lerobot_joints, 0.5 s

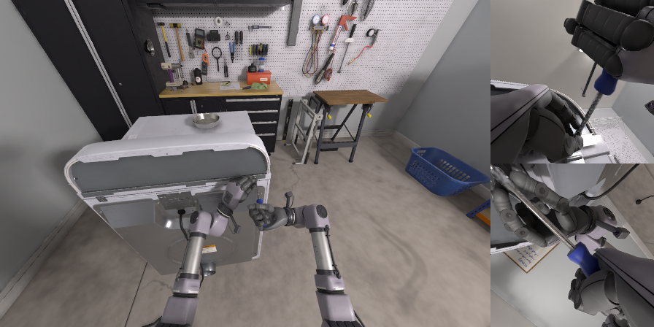R joints 35 2 75 117 -94 103, 548 -24 957, -21 48 85, -4 87 -50, 0, tips 20 65 107, 22 42 64, 5 39 66, -11 33 59, -26 34 55. L joints 34 -8 68 121 -45 -110, 696 -33 902, 70 -71 -4, -3 3 -100, 7, tips 16 -37 124, 22 -62 125, 5 -56 125, -11 -37 59, -27 -36 54. Torso joints 262. Base. Head 0 40. Camera 243 1 1385, 76 0 -65, 0 -100 0
{"right_j1.pos": 35.0, "right_j2.pos": 1.7, "right_j3.pos": 74.6, "right_j4.pos": 116.9, "right_j5.pos": -93.6, "right_j6.pos": 102.7, "right_grip.pos": 0, "right_thumb_x.pos": 19.9, "right_thumb_y.pos": 64.6, "right_thumb_z.pos": 106.7, "right_index_x.pos": 21.6, "right_index_y.pos": 41.7, "right_index_z.pos": 63.9, "right_middle_x.pos": 5.0, "right_middle_y.pos": 39.1, "right_middle_z.pos": 65.7, "right_ring_x.pos": -10.8, "right_ring_y.pos": 33.3, "right_ring_z.pos": 59.2, "right_little_x.pos": -26.3, "right_little_y.pos": 33.6, "right_little_z.pos": 55.2, "left_j1.pos": 33.9, "left_j2.pos": -7.8, "left_j3.pos": 68.3, "left_j4.pos": 121.2, "left_j5.pos": -44.6, "left_j6.pos": -109.7, "left_grip.pos": 7, "left_thumb_x.pos": 16.2, "left_thumb_y.pos": -36.9, "left_thumb_z.pos": 123.8, "left_index_x.pos": 21.8, "left_index_y.pos": -61.7, "left_index_z.pos": 125.4, "left_middle_x.pos": 5.0, "left_middle_y.pos": -56.1, "left_middle_z.pos": 125.4, "left_ring_x.pos": -11.2, "left_ring_y.pos": -37.2, "left_ring_z.pos": 58.9, "left_little_x.pos": -26.8, "left_little_y.pos": -35.9, "left_little_z.pos": 54.4, "t1.pos": 262.3, "forward.pos": 0.0, "left.pos": 0.0, "turn_left.pos": 0.0, "pan.pos": 0.0, "tilt.pos": 40.0}

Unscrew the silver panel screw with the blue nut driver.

{"right_j1.pos": 42.1, "right_j2.pos": -4.8, "right_j3.pos": 88.3, "right_j4.pos": 70.9, "right_j5.pos": -114.0, "right_j6.pos": 113.2, "right_grip.pos": 0, "right_thumb_x.pos": 26.9, "right_thumb_y.pos": 89.9, "right_thumb_z.pos": 83.5, "right_index_x.pos": 21.7, "right_index_y.pos": 42.8, "right_index_z.pos": 58.5, "right_middle_x.pos": 5.0, "right_middle_y.pos": 42.6, "right_middle_z.pos": 60.5, "right_ring_x.pos": -11.8, "right_ring_y.pos": 39.5, "right_ring_z.pos": 60.9, "right_little_x.pos": -27.3, "right_little_y.pos": 38.6, "right_little_z.pos": 55.2, "left_j1.pos": 35.0, "left_j2.pos": -7.8, "left_j3.pos": 66.7, "left_j4.pos": 121.9, "left_j5.pos": -44.8, "left_j6.pos": -110.5, "left_grip.pos": 0, "left_thumb_x.pos": 16.6, "left_thumb_y.pos": -40.2, "left_thumb_z.pos": 122.9, "left_index_x.pos": 22.0, "left_index_y.pos": -62.4, "left_index_z.pos": 125.4, "left_middle_x.pos": 5.0, "left_middle_y.pos": -54.0, "left_middle_z.pos": 125.5, "left_ring_x.pos": -10.7, "left_ring_y.pos": -36.5, "left_ring_z.pos": 59.5, "left_little_x.pos": -27.0, "left_little_y.pos": -35.3, "left_little_z.pos": 54.9, "t1.pos": 262.3, "forward.pos": 0.0, "left.pos": 0.0, "turn_left.pos": 0.0, "pan.pos": 0.1, "tilt.pos": 40.0}
